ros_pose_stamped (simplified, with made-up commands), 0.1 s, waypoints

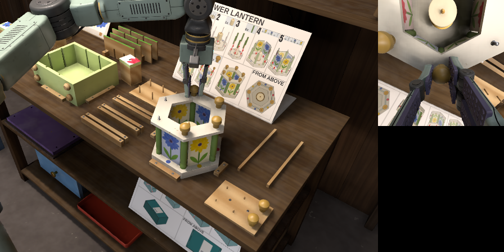R 651 -360 163, 1 0 -100, -13 99 0, 23. Camera -140 -526 701, 75 17 -64, 25 -97 4
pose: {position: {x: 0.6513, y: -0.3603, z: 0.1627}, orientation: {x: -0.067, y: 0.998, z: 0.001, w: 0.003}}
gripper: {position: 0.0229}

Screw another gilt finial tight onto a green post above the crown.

pose: {position: {x: 0.6491, y: -0.3598, z: 0.1618}, orientation: {x: 0.203, y: 0.979, z: 0.000, w: 0.003}}
gripper: {position: 0.0007}
